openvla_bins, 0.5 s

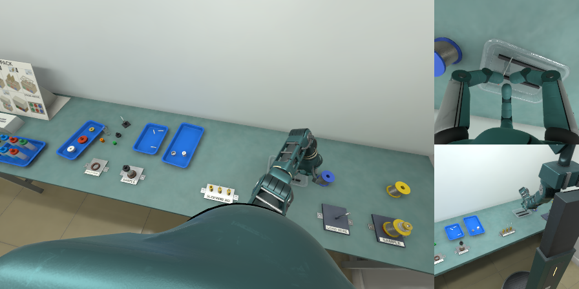R 364 123 840, 2 53 85, -91 -35 24, 13, tips 0 -15 137, 13 7 137, -13 7 136. Base. Camera 816, 0 -55 -84

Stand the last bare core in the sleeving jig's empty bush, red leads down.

128 130 130 126 126 129 23 128 128 128 128 128 128 128 128 128 128 128 128
